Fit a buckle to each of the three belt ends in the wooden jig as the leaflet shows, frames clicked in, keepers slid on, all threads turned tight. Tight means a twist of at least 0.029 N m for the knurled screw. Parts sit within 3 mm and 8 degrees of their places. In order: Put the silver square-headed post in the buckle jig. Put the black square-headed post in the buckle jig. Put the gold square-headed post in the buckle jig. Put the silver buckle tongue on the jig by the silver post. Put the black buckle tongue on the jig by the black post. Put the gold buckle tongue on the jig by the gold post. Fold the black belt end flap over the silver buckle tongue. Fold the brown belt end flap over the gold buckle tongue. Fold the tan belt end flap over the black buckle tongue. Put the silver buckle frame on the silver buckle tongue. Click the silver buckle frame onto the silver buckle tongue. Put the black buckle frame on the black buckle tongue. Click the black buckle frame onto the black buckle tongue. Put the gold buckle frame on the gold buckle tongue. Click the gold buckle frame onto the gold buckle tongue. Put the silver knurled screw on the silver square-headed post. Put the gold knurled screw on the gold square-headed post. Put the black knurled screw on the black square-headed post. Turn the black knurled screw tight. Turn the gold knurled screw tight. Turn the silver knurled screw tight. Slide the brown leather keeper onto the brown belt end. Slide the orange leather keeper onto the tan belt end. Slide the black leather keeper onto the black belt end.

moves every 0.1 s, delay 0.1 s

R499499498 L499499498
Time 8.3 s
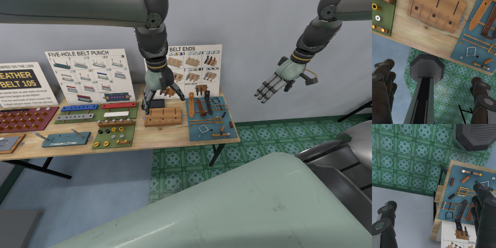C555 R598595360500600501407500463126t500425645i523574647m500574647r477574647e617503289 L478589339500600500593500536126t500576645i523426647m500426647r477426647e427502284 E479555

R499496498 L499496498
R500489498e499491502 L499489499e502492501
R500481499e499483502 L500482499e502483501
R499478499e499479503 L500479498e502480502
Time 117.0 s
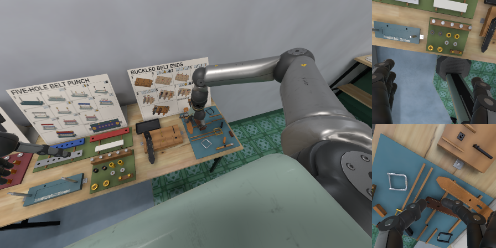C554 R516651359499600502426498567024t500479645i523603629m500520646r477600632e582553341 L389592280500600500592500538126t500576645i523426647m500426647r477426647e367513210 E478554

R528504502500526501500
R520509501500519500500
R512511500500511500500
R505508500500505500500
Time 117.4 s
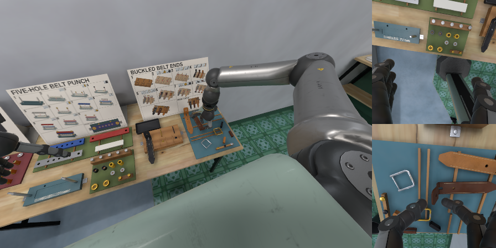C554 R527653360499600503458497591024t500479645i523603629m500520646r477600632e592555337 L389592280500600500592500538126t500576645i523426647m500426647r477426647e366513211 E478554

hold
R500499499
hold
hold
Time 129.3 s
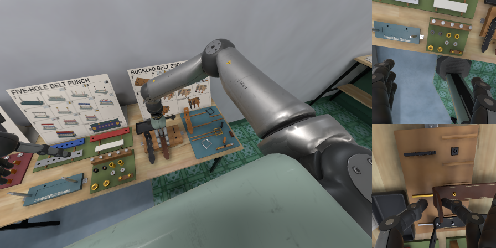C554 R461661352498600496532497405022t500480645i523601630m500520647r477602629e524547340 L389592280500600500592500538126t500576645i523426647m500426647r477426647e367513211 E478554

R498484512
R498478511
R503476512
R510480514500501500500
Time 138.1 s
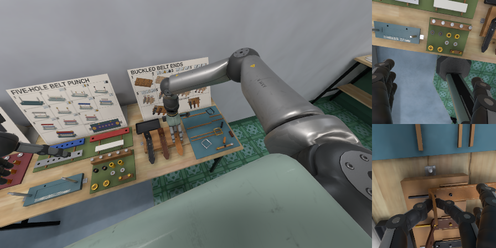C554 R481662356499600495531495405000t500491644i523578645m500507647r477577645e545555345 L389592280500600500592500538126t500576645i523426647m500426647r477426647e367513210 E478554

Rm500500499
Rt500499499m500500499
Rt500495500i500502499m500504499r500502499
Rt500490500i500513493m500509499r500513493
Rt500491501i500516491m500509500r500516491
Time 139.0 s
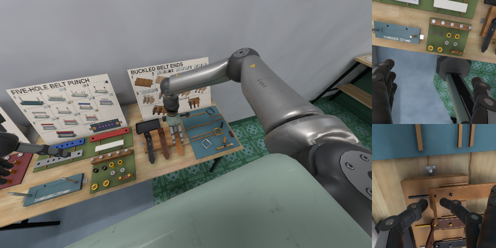C554 R481662356499600495531495405019t500481645i523596635m500518647r477597634e545555345 L389592280500600500592500538126t500576645i523426647m500426647r477426647e367513210 E478554

Ri500507494
Ri500504496
hold
Rr500501499
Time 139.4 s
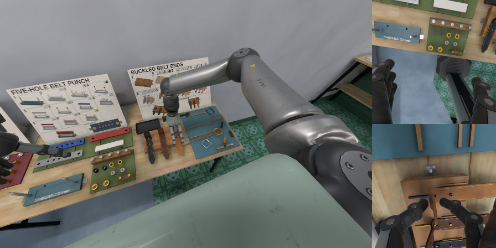C554 R481662356499600495531495405018t500481645i523602630m500517647r477602630e545555345 L389592280500600500592500538126t500576645i523426647m500426647r477426647e367513210 E478554

R500499502
R499497506
R498493509
R497490512
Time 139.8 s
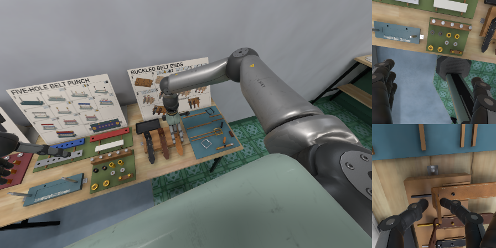C554 R481662358499600495531495405018t500481645i523602629m500517647r477603629e544555345 L389592280500600500592500538126t500576645i523426647m500426647r477426647e367513210 E478554

R497485513
R498478511
R499476507
R500481502
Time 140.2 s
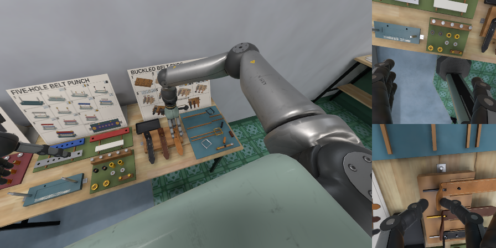C554 R479654363499600495531495405018t500481645i523603629m500517647r477603629e543551345 L389592280500600500592500538126t500576645i523426647m500426647r477426647e367513210 E478554

R502490499
hold
R501498500
R501499500
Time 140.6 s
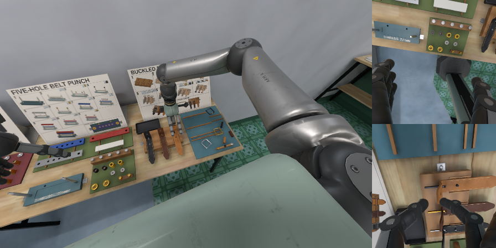C554 R479650364499600495531495405018t500481645i523603629m500517647r477603629e543548345 L389592280500600500592500538126t500576645i523426647m500426647r477426647e367513210 E478554

hold
Rt500497501m500502501
Rt500484505m500516504
Rt500467505m500536504
Rt500453501m500549500
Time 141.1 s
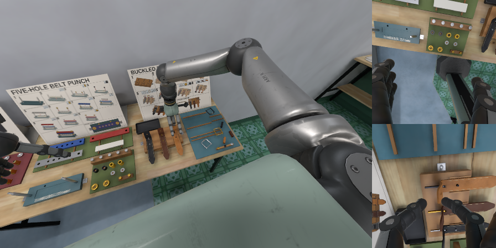C554 R479650364499600495531495405032t500475647i523603629m500525649r477603629e543548345 L389592280500600500592500538126t500576645i523426647m500426647r477426647e367513210 E478554

Rt500457497m500543496
Rt500469495
hold
Rt500491497
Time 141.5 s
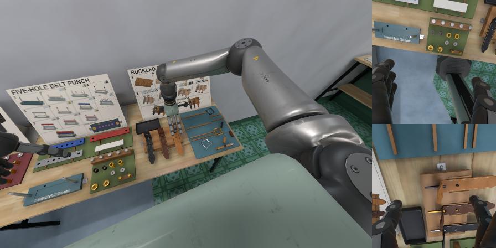C554 R479650364499600495531495405123t500431647i523603629m500572648r477603629e543548345 L389592280500600500592500538126t500576645i523426647m500426647r477426647e367513210 E478554

hold
R504500501500502500500t500500499m500497500
R510501504500505500500t500505499m500493500
R517502508501508500500t500509500m500490500
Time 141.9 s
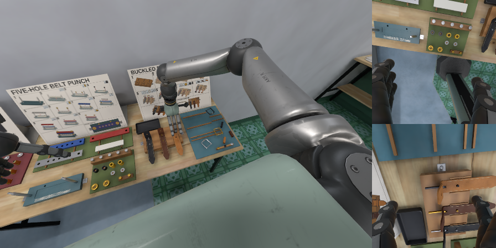C554 R480651364499600495529495404126t500427645i523603629m500572647r477603629e544549345 L389592280500600500592500538126t500576645i523426647m500426647r477426647e367513210 E478554

R521503511501511500500t500510499m500490499
R525504514500513499500t500510499m500490499e513502501
R527504515500514499500t500508500m500490500e513501500
R528504516501515500500t500507500m500489500
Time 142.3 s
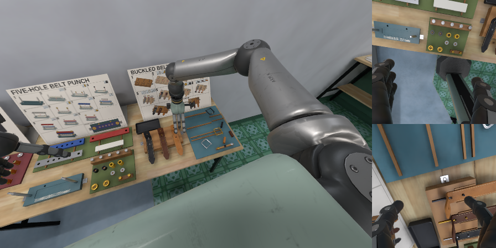C554 R489652370499600495512495401103t500438645i523603629m500559646r477603629e550549346 L389592280500600500592500538126t500576645i523426647m500426647r477426647e367513210 E478554

R528505515501515500500t500506500m500488500
R528505515500515499500t500507500m500488498
R528504515500515499500t500507500m500488494
R528504515501515500500t500508499m500489489
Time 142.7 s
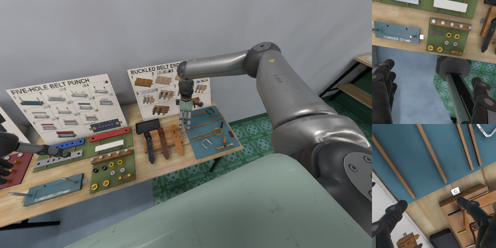C554 R501655377499600496489496401082t500445645i523603629m500545646r477603629e558551346 L389592280500600500592500538126t500576645i523426647m500426647r477426647e367513210 E478554

R528505515501515500500t500508499m500489486
R528505516500515499500t500509496m500496493
R527504515500515499500t500509493m500497494
R527504515501515500500t500510491
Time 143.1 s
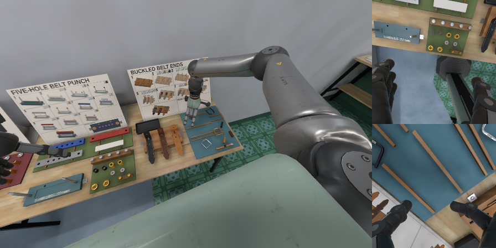C554 R513657384499600497466497406062t500454643i523603629m500533633r477603629e565553345 L389592280500600500592500538126t500576645i523426647m500426647r477426647e367513210 E478554

R528505515501515500500t500508490
R528505515501515500500t500505493
R528505515501515499500t500503495
R528504515501515499500t500502496
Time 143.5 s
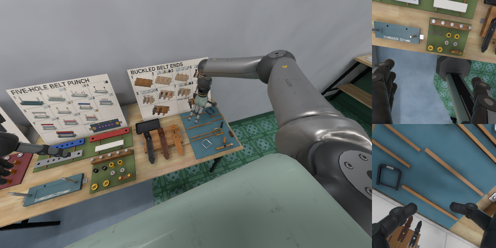C554 R525659391499600498446498416050t500464633i523603629m500532631r477603629e571556344 L389592280500600500592500538126t500576645i523426647m500426647r477426647e367513210 E478554

R527504515500515500500t500502499m500498499
R527505515500514500500t500504502i500497503m500491497r500496503
R527506515501514500500t500500499i500500501m500501500r500500501e500503500
R525507514501514500500t500500498m500502501e498504500
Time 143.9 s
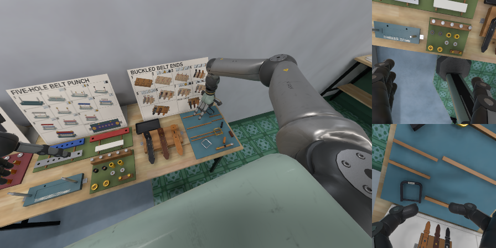C554 R536662398499600498429498430043t500467631i523602630m500528629r477601630e573558343 L389592280500600500592500538126t500576645i523426647m500426647r477426647e367513210 E478554

R521508512501512500500t500499498i500501499r500502498
R517511508501509500500
R512512506501506499500i500502498
R508513503500504499500
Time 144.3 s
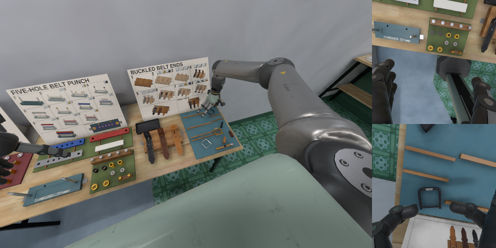C554 R545666403498600499418498443047t500466629i523601631m500532631r477602629e573561343 L389592280500600500592500538126t500576645i523426647m500426647r477426647e367513210 E478554

R503512500500502500500
R500508499
R500502499
hold
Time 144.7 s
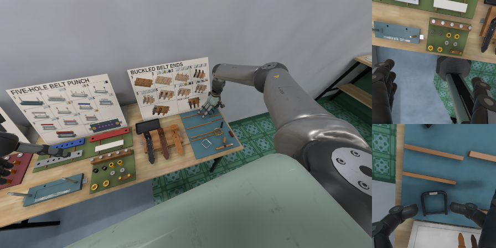C554 R546671404499600499416498445047t500466629i523601631m500532631r477602629e571564343 L389592280500600500592500538126t500576645i523426647m500426647r477426647e367513210 E478554

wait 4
R500499498
hold
R500499499
hold
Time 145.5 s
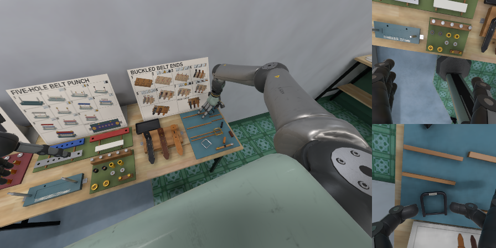C554 R546671404499600499417499445047t500466629i523601631m500532631r477602629e571564343 L389592280500600500592500538126t500576645i523426647m500426647r477426647e367513210 E478554

hold
R500506498
R500511498
R500512499
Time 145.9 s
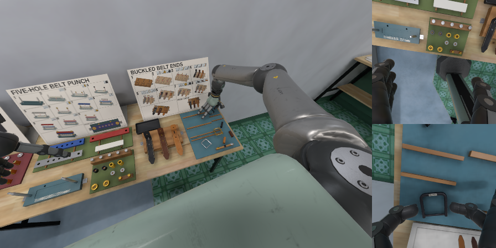C554 R546673404499600499417499445047t500466629i523601631m500532631r477602629e570565343 L389592280500600500592500538126t500576645i523426647m500426647r477426647e367513210 E478554

R500509500
R500506498
hold
hold
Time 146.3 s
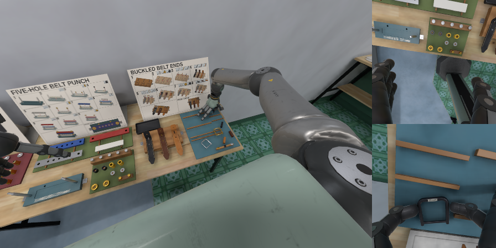C554 R546677404499600499417499445047t500466629i523601631m500532631r477602629e568568343 L389592280500600500592500538126t500576645i523426647m500426647r477426647e367513210 E478554

hold
Rt500501500i500502498m500498500
Rt500504500m500495500
hold
Rt500499500m500495500
Rt500500501i500502498m500497499r500500501
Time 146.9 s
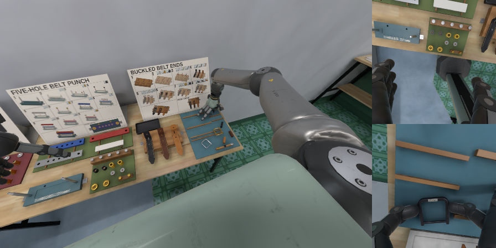C554 R546677404499600499417499445044t500468629i523600632m500529631r477602629e568568343 L389592280500600500592500538126t500576645i523426647m500426647r477426647e367513210 E478554

Rt500502500i500499501m500495498r500497502
R501499499i500496503r500494505
R501498499t500504498i500495504r500494505
R501496499i500495504m500496499r500494505
R501493499i500494505r500494505
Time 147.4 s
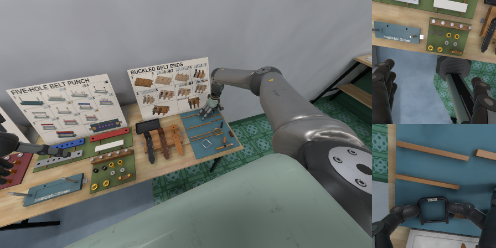C554 R546676404499600499417499445043t500468629i523596635m500528630r477597633e568568343 L389592280500600500592500538126t500576645i523426647m500426647r477426647e367513210 E478554

R500489498500498500500t500505499m500494499r500493505
R498485494500493500500i500498502m500493498r500493504
R495482489500486500500t500504499r500493504
R491486484500477501500r500493504
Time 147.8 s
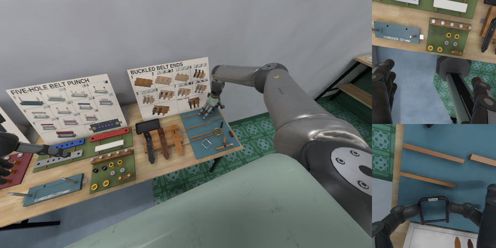C554 R545671403499600499421499439042t500468629i523592638m500528631r477589639e571565343 L389592280500600500592500538126t500576645i523426647m500426647r477426647e367513210 E478554

R488492479500468501500
R487497477500465500500i500501499r500495503
R487499477501465500500
R487500476500464500500
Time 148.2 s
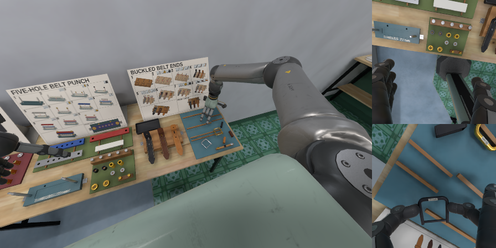C554 R539668394499600499458499409042t500468629i523589640m500528631r477583642e577559342 L389592280500600500592500538126t500576645i523426647m500426647r477426647e367513210 E478554

R487499477500464500500e499489501
R487499477500465500500
R486498476500464500500
R487499476500464500500
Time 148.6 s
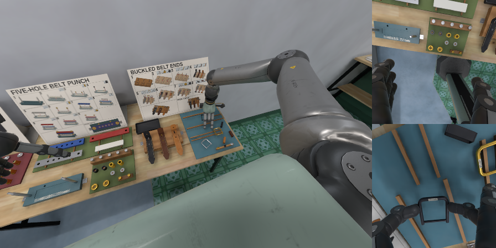C554 R534668384500600500511500401042t500468629i523587641m500528631r477582643e578555342 L389592280500600500592500538126t500576645i523426647m500426647r477426647e367513210 E478554

R487500477500465500500e499499500 Le500499502
R487499477500464500500e498499500
R487499476499464500500e495497502
R486499477499465501500e495497502
